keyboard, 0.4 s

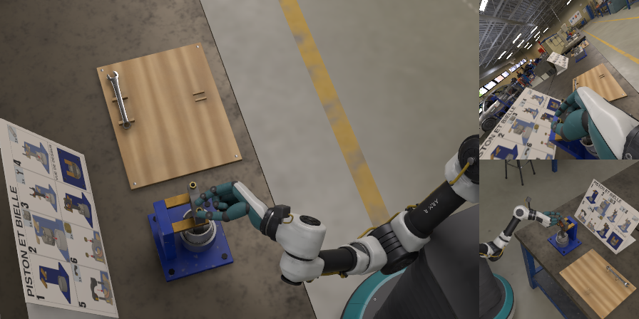R -32 1517 637, -96 24 -15, -14 4 99, 3, tips 15 34 124, 16 60 125, 6 43 74, -10 40 66, -21 39 59. Base. Camera 1751, 3 90 44, 100 -3 0

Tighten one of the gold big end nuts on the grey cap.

> a1 f2 e1 z2
